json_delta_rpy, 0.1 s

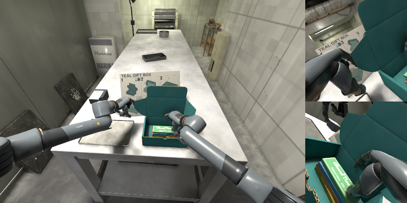R 692 -74 83, 30 17 -94, 82 46 34, 34, tips 17 12 123, 27 81 125, 6 44 75, -13 40 67. L 729 156 149, 29 -30 -91, -90 23 -36, 35, tips 17 -11 124, 27 -81 125, 6 -44 75, -13 -40 67. Base. Head 3 38. Camera 134 4 682, 79 4 -61, 5 -100 0

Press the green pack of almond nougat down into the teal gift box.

{"right": {"grip": 0.41}, "left": {"position": {"x": -9.0, "y": -3.0, "z": -0.4}}}
